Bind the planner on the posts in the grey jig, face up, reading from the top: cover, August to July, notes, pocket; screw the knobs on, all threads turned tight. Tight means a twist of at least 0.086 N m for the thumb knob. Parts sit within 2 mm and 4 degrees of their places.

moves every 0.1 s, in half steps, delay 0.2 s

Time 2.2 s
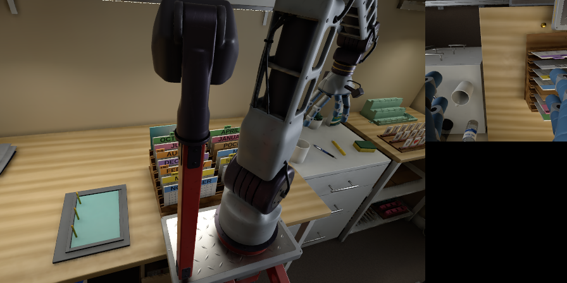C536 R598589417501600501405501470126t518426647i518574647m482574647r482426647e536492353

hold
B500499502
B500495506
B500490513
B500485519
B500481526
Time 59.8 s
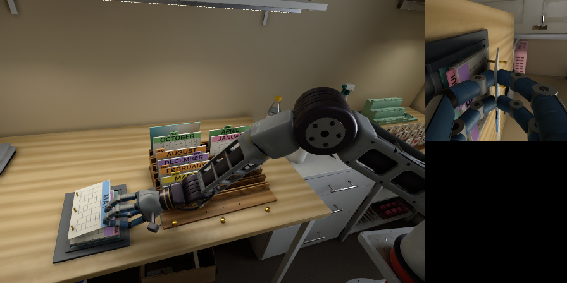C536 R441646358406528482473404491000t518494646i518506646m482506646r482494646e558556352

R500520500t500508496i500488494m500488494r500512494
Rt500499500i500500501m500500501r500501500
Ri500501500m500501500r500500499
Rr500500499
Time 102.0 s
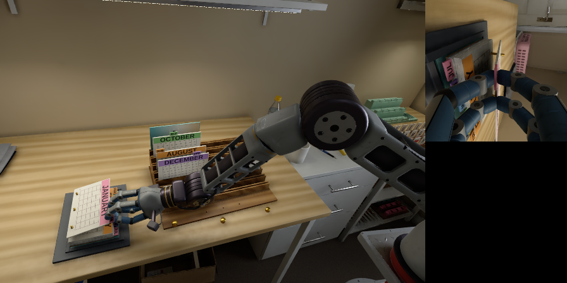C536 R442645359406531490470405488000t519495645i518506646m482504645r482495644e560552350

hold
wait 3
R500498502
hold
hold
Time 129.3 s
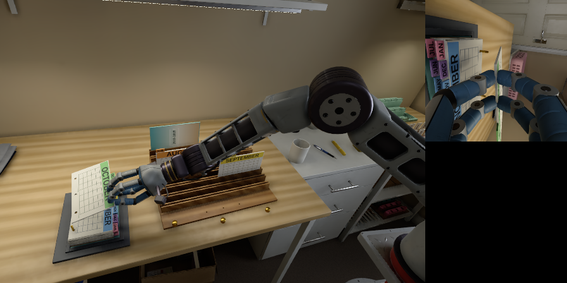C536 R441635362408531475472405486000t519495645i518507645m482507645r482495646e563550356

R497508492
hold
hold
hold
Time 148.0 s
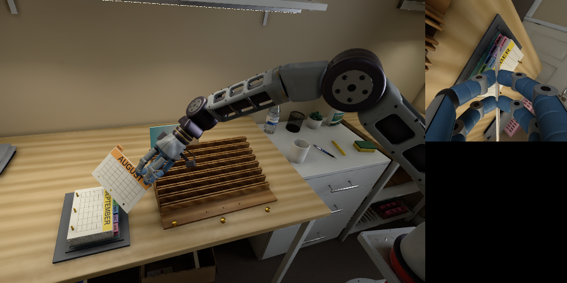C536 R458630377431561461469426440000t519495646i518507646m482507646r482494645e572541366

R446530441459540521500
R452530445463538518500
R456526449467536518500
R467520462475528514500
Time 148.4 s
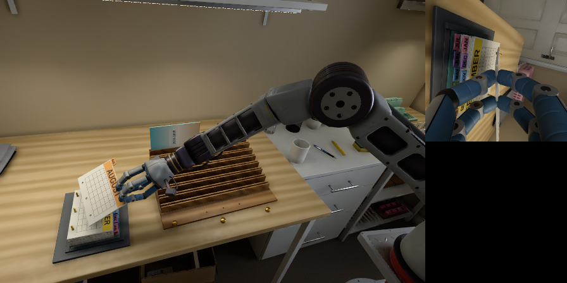C536 R446635365413539468469409474000t519495646i518507646m482507646r482494645e565547359

R480514473483518509500
R489504487492510507500t500530479r500537472
R496504494498504502500
hold
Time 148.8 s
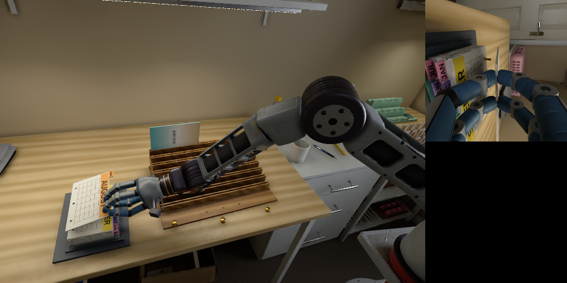C536 R440638359407528477473404492000t519495646i518507646m482507646r482494645e561552354

hold
hold
R502508500502498502500
R504514500504498504500
R502516500
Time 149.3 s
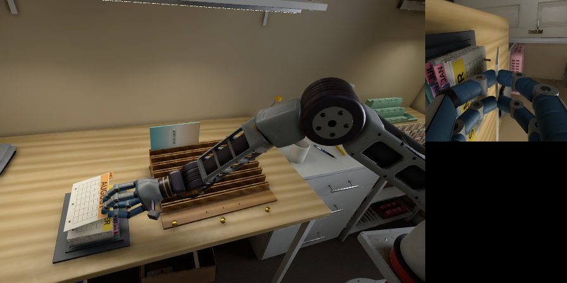C536 R441638359407528477474404491000t519495646i518507646m482507646r482494645e561552354

R500512500
R500512500
R500514500
R500514500
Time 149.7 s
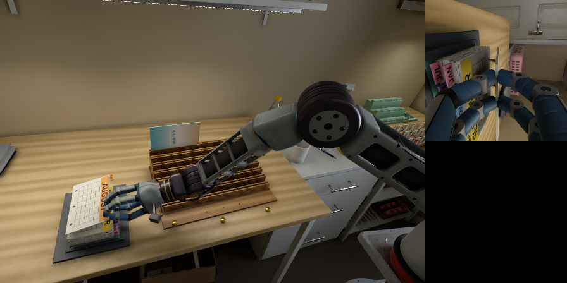C536 R441642359406527477475404490000t519495646i518507646m482507646r482494645e560554354

R500514500
hold
R500504500
hold
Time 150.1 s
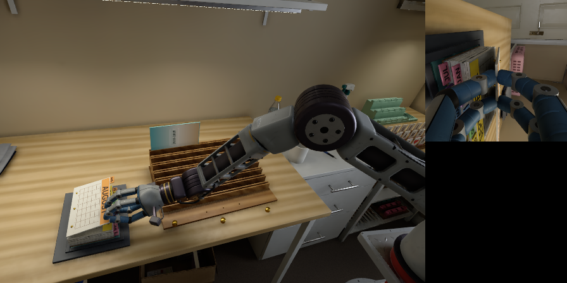C536 R441644359406527477475404490000t519495646i518507646m482507646r482494645e559556355

hold
Rt500524485i500468480m500468479r500530481
Rt500509496i500488495m500488495r500511495
Rt500499500i500499500m500500501r500500501
Ri500500499m500501500r500499500
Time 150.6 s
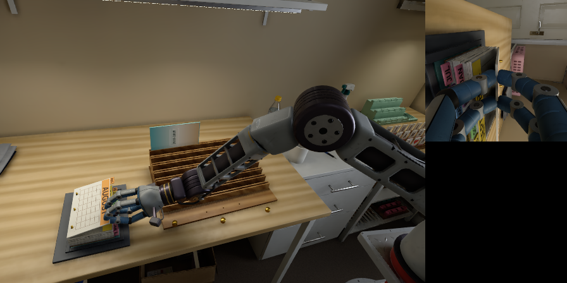C536 R441644359406527477475404490000t519495646i518508646m482507646r482494645e559557355

Rt500500499i500500499
Rt500500499i500500499m500500499r500500499
Rt500498499i500502499m500502499r500498499
Rt500494500i500505500m500505499r500495500
Rt500493500i500506501m500505500r500493500
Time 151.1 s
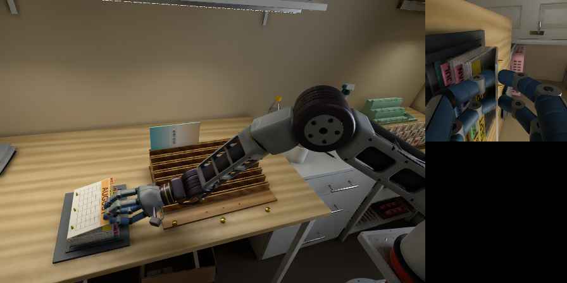C536 R441644359406527477475404490002t519492646i518510646m482509646r482491646e559557354

Rt500496501i500503501r500495501
R504500502m500501501r500498501
R518498505
R537492510502498500500t500501500i500499500m500499500r500501500
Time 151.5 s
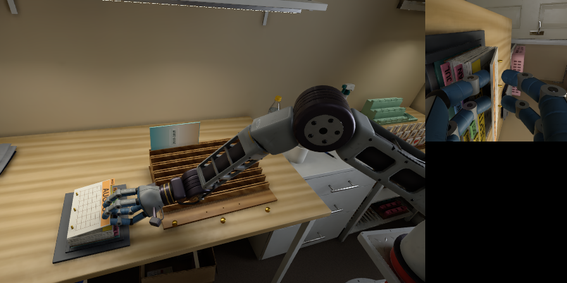C536 R442644359406527477475404490013t519486647i518514646m482514646r482485647e559556355

R547478521506492498500t499500500m500499500
R548468535510486493500m500501500
R546460553519474487500m500501500
R541460567529466482500
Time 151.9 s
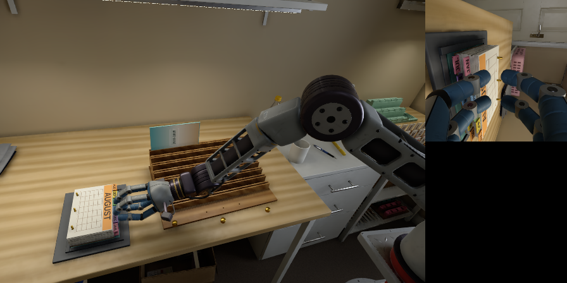C536 R450640364408530473473405485012t518486647i518514646m482513647r482486647e564549359

R537460578535462482500t501500500
R537460578539460479500
R537458580541460477500
R538458582543460477500
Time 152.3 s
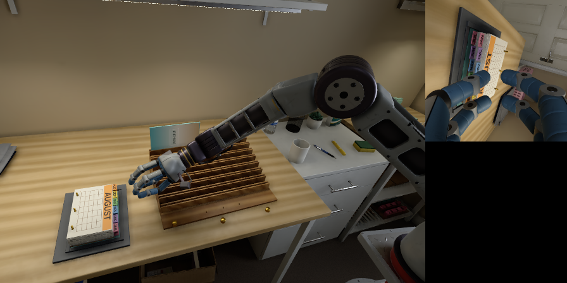C536 R460631381425553460470419450012t519486647i518514646m482514647r482486647e573542368

R540458584545460477500
R542456583547460477500
R542456583547460477500
R544456583547460477500
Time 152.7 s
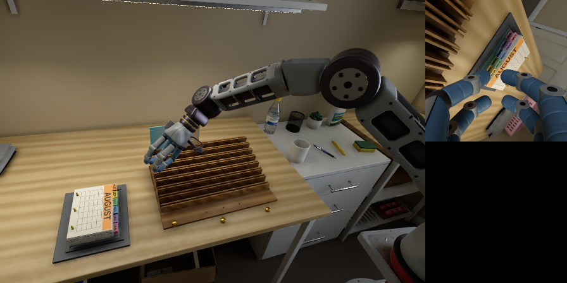C536 R469624396445574462476442422012t519486647i518514646m482514647r482486647e577541373

R546458583549460479500
R543458581549458479500
R543458579547458479500
R543460579547460479500
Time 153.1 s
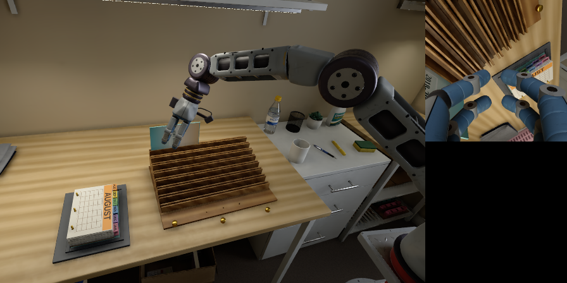C536 R479615415468592479496476403012t519486647i518514646m482514647r482486647e577543376

R541464575547462479500
R535472568543464479500
R525482550533472484500
R516494533521482489500
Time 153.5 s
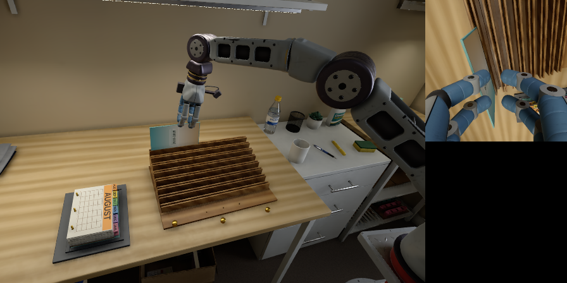C536 R489607432485599505523508403012t519486647i518514646m482514647r482486647e577543376

R507500514512490493500
hold
R500500498
hold
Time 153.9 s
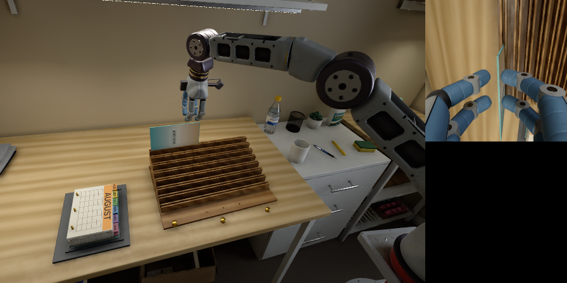C536 R492606437489598514532516407012t519486647i518514646m482514647r482486647e577543376

R500502500
R500516500
R500528500
R500530498
R500526498
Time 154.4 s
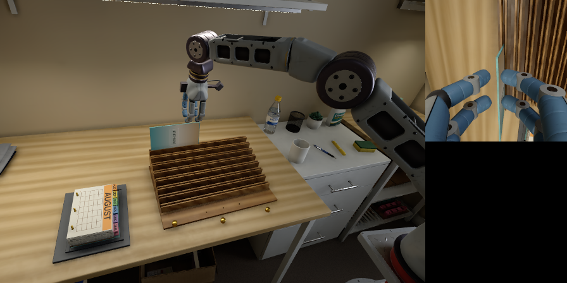C536 R492609437489598514532516407012t519486647i518514646m482514647r482486647e577543376

R500522500
R500520500t500502500i500499500m500498500r500502500
R500510500t500506500i500496500m500495500r500505500
hold
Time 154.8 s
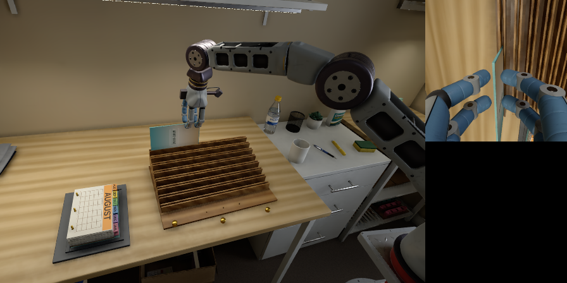C536 R492614437489599514532516407011t519486647i518513646m482514647r482486647e576544376

Rt500506500i500495500m500495500r500505500
R500500500t500505500i500495500m500495500r500505500
Rt500502500i500495500m500495500r500505500
Rt500507496i500492496m500491496r500508496
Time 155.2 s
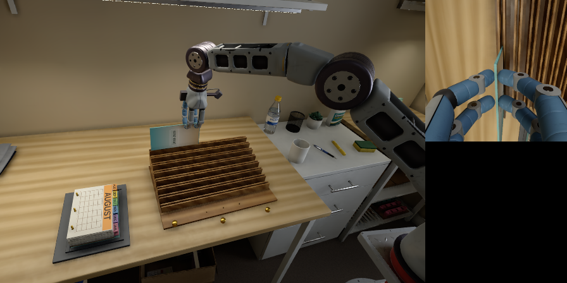C536 R492615437489598514532516407001t519493647i518509647m482509647r482492647e576544376

Rt500519489i500476486m500475485r500524486
Rt500529481i500463473m500462472r500537473
Rt500530479i500460469m500460468r500539469
R500498500i500461470m500461469r500538470
R500492500i500462471m500461470
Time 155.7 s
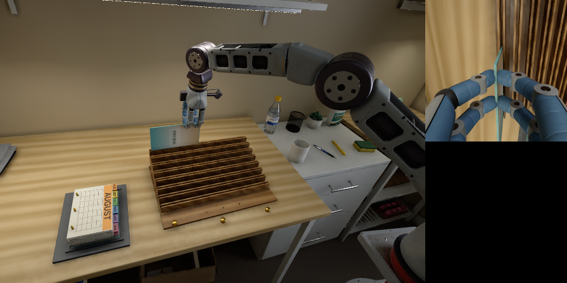C536 R492615437489599514532516407000t519494646i518507645m482507646r482494645e576544376

R500480500r500538471
R500462500
R498450498498502502500
R491460487490508507500
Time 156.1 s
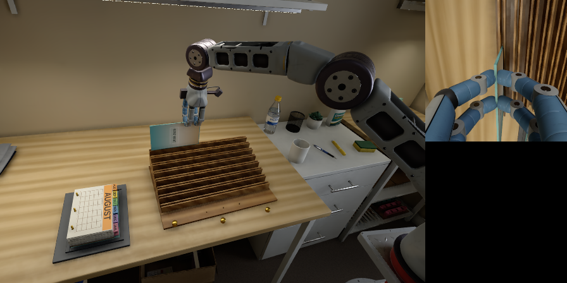C536 R492611437489599514532516407000t519495646i518507645m482507646r482494645e577543376

R482484471483514513500
R473510452473522520500
R466528436464528524500
R459538427458534525500
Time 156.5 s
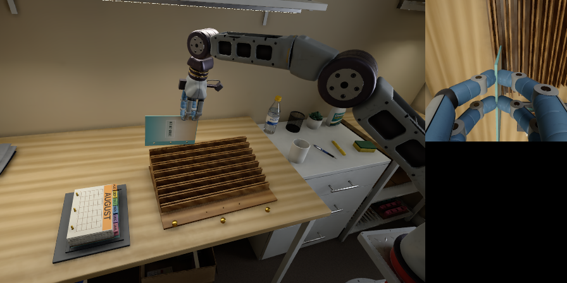C536 R488606430481598503521507403000t519495646i518507645m482506645r482494645e578541375

R455540423454536525500
R453542419452536525500
R451542419452536525500
R448540417452538525500
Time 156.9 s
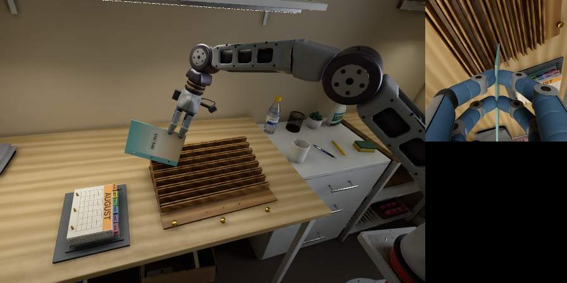C536 R477615413461590479497476403000t519495646i518507645m482506645r482494645e579540375

R450540417451538523500
R450540417451538521500
R450540417451538521500
R448540415451540519500
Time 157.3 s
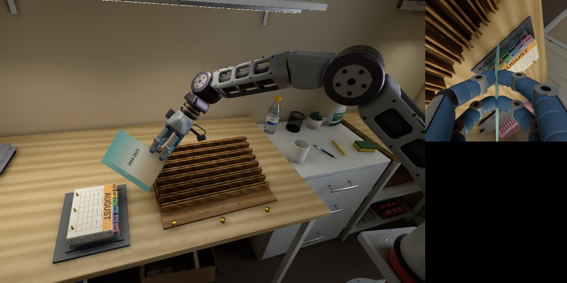C536 R466623395439571464479442421000t519495646i518507645m482506645r482494645e577540372

R450540415453540519500
R450540413453540517500
R452538415455540517500
R455536421459538517500
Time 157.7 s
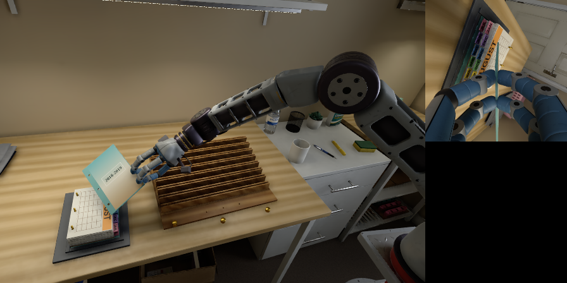C536 R454630376420547463471416455000t519495646i518507645m482506645r482494645e571543366

R461530428463536514500
R472524444473528510500
R481516461482518507500
R491508481490510505500
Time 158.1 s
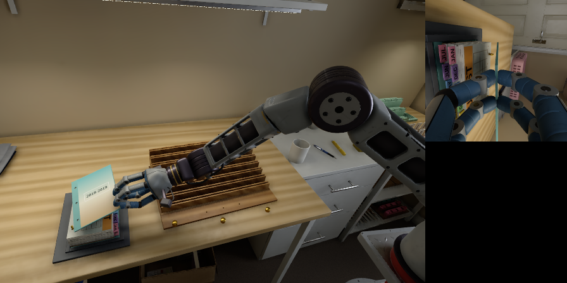C536 R445636361408531474472405487000t519495645i518507645m482506645r482494645e564548356

R498504494
hold
hold
R500508498504506504500
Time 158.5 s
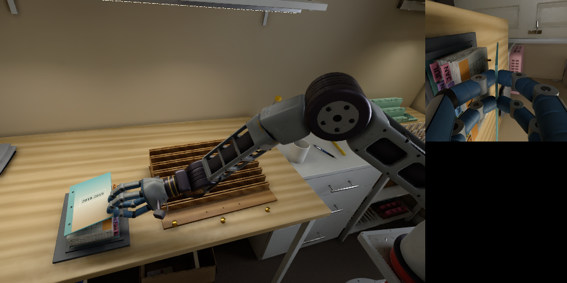C536 R444637359407528477473404492000t519495645i518507645m482506645r482494645e562549354

R502514498509510507500t499528481i500461470m500462471
R504516498506508506500
R502512502
R500512500
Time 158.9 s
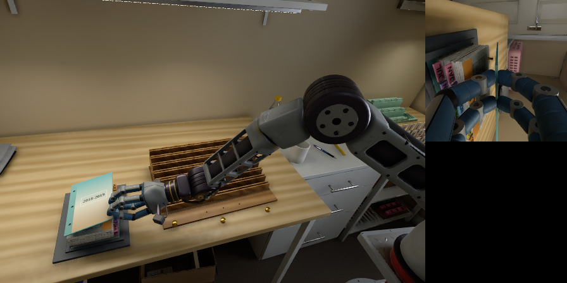C536 R444640359405525483476403490000t519495646i518507645m482506645r482494645e561550352

R500514500
R500514500
R500514500
hold
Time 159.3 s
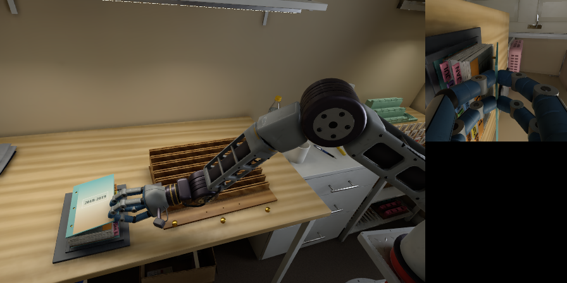C536 R444642359405525483476403490000t519495646i518507645m482506645r482494645e560552353

R500502500
hold
hold
hold
hold
